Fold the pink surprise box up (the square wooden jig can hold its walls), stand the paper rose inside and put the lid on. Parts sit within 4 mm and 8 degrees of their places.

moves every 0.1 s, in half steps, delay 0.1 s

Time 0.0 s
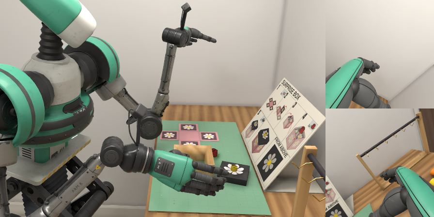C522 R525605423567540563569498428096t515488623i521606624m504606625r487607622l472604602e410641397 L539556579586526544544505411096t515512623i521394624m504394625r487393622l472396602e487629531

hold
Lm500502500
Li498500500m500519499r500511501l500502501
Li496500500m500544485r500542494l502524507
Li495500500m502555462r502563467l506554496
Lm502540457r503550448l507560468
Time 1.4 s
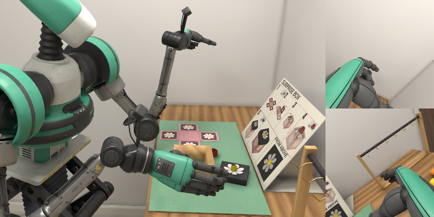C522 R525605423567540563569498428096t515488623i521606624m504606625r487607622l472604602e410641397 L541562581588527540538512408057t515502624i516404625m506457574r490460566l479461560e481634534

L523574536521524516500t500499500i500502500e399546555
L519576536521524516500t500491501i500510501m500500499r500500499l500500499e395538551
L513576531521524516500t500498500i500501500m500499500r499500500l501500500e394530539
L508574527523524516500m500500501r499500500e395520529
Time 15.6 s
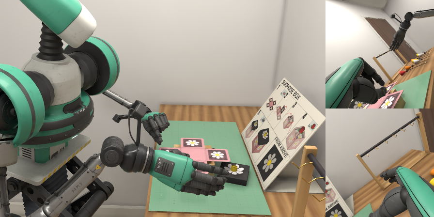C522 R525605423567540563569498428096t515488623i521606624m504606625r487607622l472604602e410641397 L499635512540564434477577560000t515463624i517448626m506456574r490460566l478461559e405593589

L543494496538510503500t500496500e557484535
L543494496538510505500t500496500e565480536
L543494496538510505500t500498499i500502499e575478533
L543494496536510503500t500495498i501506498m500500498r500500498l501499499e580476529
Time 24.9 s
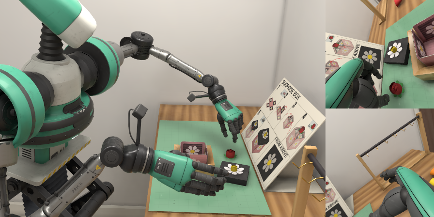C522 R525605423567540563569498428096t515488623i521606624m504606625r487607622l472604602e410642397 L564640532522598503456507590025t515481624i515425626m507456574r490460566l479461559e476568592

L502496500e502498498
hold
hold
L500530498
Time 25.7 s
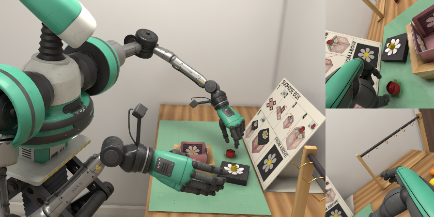C522 R525605423567540563569498428096t515488623i521606624m504606625r487607622l472604602e410641397 L566650531521598503456507590025t515481624i515425626m507456574r490460566l479461559e482567588

L498528502
L498510502
L500502500
hold
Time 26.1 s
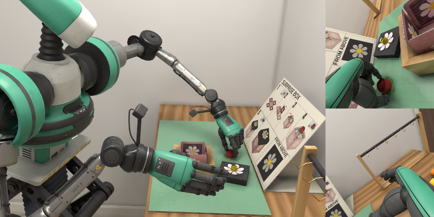C522 R525605423567540563569498428096t515488623i521606624m504606625r487607622l472604602e410641397 L566656531522598503456507590025t515481624i515425626m507456574r490460566l479461559e483567587

Lt500496500i500503500
Lt500494500i500505500
Lt500494500i500505500
Lt500495500i500506500
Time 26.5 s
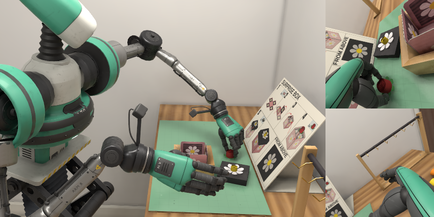C522 R525605423567540563569498428096t515488623i521606624m504606625r487607622l472604602e410641397 L566656531522598503456507590021t515478624i515428626m507456574r490460566l479461559e484567587

Lt500496500i500506500
Lt500499500i500502500
Lt500495499i500505499r500500499
Lt501491497i501509497m500500497r500500497l500500497
Lt501488497i501511497l501500497
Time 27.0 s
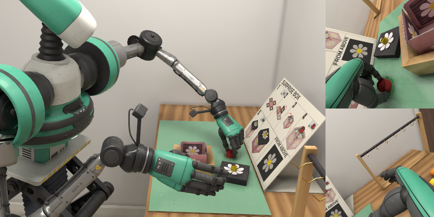C522 R525605423567540563569498428096t515488623i521606624m504606625r487607622l472604602e410641397 L566656531522598503456507590015t515474625i515432626m507456574r490460566l479461559e484567587

Lm500500497r500500497
Lt501488497i502511497m500500497r500500497l501499498
Lm500500497l501500498
Lm500500497r500500497l500500498
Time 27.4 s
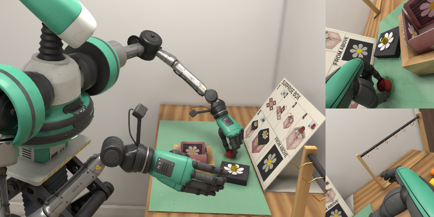C522 R525605423567540563569498428096t515488623i521606624m504606625r487607622l472604602e410641397 L566656531522598503456507590014t515474624i515433625m507456569r490460562l479460556e484568587

L498496500m500500497r500500497l500500498
L491476493
L477452486m500500497r500499497l500499498
L462430477
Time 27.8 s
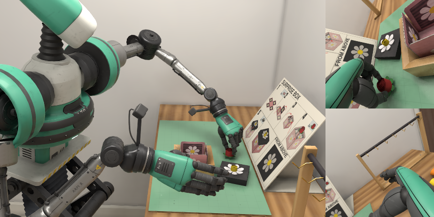C522 R525605423567540563569498428096t515488623i521606624m504606625r487607622l472604602e410641397 L564653530522598503456507590014t515473624i516433625m507456566r490460559l479460553e483567588

L448422471
L435426460500500502500m500499498r500499499l500499499e428590540
L426438453
L420454457502496502500
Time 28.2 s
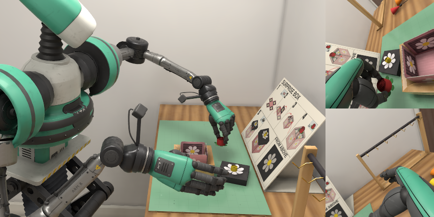C522 R525605423567540563569498428096t515488623i521606624m504606625r487607622l472604602e410641397 L553637523522598502456508590014t515473624i516433625m507455563r490459557l478459552e470574595

L416468454502496500500r499499499
L414484454
L420494457500498502500
L439500468500498502500
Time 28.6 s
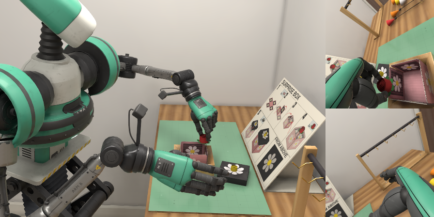C522 R525605423567540563569498428096t515488623i521606624m504606625r487607622l472604602e410641397 L535632514522597503455507589014t515473624i516433625m507455563r490458556l478458551e459592596

L460500478
L481502488
hold
L500500500
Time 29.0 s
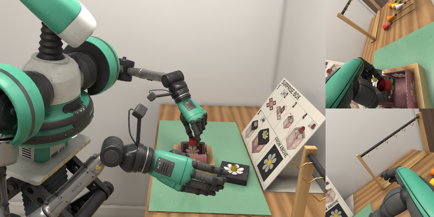C522 R525605423567540563569498428096t515488623i521606624m504606625r487607622l472604602e410641397 L528632510522597504454507588014t515473624i516433625m507455563r490458556l478458551e456596596

hold
L500502502
L500524504
L499548506
L499566506e480528494
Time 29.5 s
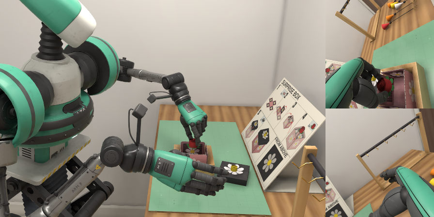C522 R525605423567540563569498428096t515488623i521606624m504606625r487607622l472604602e410641397 L528635510522598504454507588014t515473624i516433625m507455563r490458556l478458551e455596596

L498572502e477548484
L498568500e474558478
L498558498e476554478
L498542498e480542480
